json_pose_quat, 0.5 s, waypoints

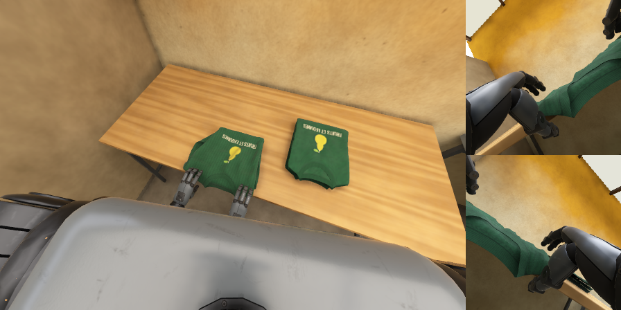R 289 -1 12, 81 -18 -56, 54 -12 83, 80, tips 16 -2 123, 28 95 125, 6 95 125, -17 95 121. L 331 218 9, 81 -17 -56, -55 13 -83, 80, tips 17 1 123, 28 -95 125, 6 -95 124, -17 -95 121. Base. Head 9 62. Camera 114 10 733, 46 7 -88, 16 -99 0
{"right": {"position": [0.289, -0.001, 0.012], "rotation": [0.367, 0.687, 0.553, 0.295], "gripper": 0.080, "thumb": [0.016, -0.002, 0.123], "index": [0.028, 0.095, 0.125], "middle": [0.006, 0.095, 0.125], "ring": [-0.017, 0.095, 0.121]}, "left": {"position": [0.331, 0.218, 0.009], "rotation": [0.296, -0.553, 0.689, -0.363], "gripper": 0.080, "thumb": [0.017, 0.001, 0.123], "index": [0.028, -0.095, 0.125], "middle": [0.006, -0.095, 0.124], "ring": [-0.017, -0.095, 0.121]}, "base": [0.000, 0.000, 0.000], "head": [0.156, 1.083]}

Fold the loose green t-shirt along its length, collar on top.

{"right": {"position": [0.288, -0.001, 0.012], "gripper": 0.062, "thumb": [0.017, 0.008, 0.123], "index": [0.028, 0.085, 0.125], "middle": [0.006, 0.086, 0.125], "ring": [-0.017, 0.086, 0.121]}, "left": {"gripper": 0.060, "thumb": [0.017, -0.011, 0.123], "index": [0.028, -0.087, 0.125], "middle": [0.006, -0.086, 0.124], "ring": [-0.017, -0.086, 0.121]}}
